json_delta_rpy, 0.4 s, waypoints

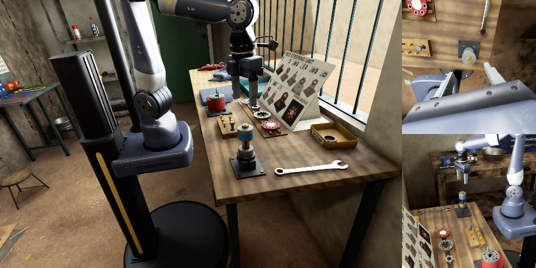R 356 -171 260, 0 0 -100, 35 -94 0, 70. Base. Camera 194 -766 491, 3 87 -48, 99 -10 -12

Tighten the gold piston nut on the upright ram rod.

{"arm": {"position": {"x": 2.0, "y": -0.2, "z": -2.0}, "rotation": {"roll": 0.0, "pitch": 0.0, "yaw": 0.3}}, "base": {"forward": 0.3, "left": -0.4, "turn_left": 0.0}}
